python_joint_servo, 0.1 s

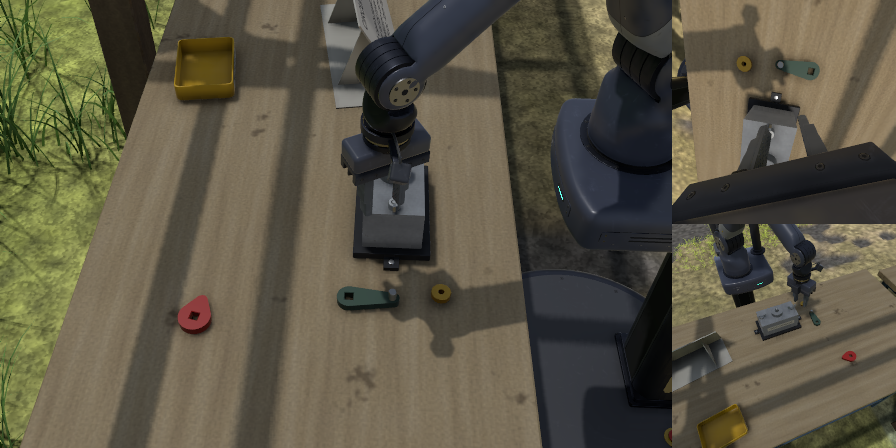R joints -26 35 91 0 54 89, 458 196 141, 1 0 -100, 88 47 1, 40. Torso joints 564. Base. Camera 471 964 958, 5 -66 -75, -100 -6 -1
arm.servo_j([-0.460, 0.610, 1.580, -0.007, 0.941, 1.548])
arm.gripper.move(0.040)
torso.move(0.564)
base.move(0.000, 0.000, 0.000)

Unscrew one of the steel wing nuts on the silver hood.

arm.servo_j([-0.424, 0.563, 1.657, -0.012, 0.914, 1.872])
